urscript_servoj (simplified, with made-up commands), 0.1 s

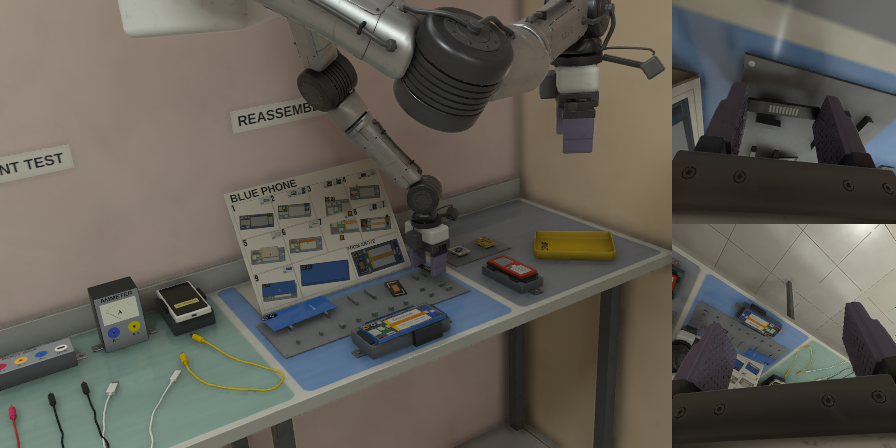R joints 56 12 -71 86 56 -97 66, 509 3 443, 0 0 -100, 0 -100 0, 94. L joints -3 32 -31 53 41 -40 49, 244 430 31, 0 0 -100, 73 -69 0, 58. Torso joints 737. Camera 398 -1025 721, -23 90 -36, 97 20 -10
right: servoj([0.9764, 0.2134, -1.2441, 1.5046, 0.9758, -1.6879, 1.1577])
right: rq_move(0)
left: servoj([-0.0490, 0.5573, -0.5477, 0.9233, 0.7217, -0.7018, 0.8622])
left: rq_move(97)
set_torso([0.737])

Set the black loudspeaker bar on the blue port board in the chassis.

left: servoj([-0.0977, 0.5630, -0.5478, 1.0982, 0.6037, -0.7895, 1.0022])
left: rq_move(108)
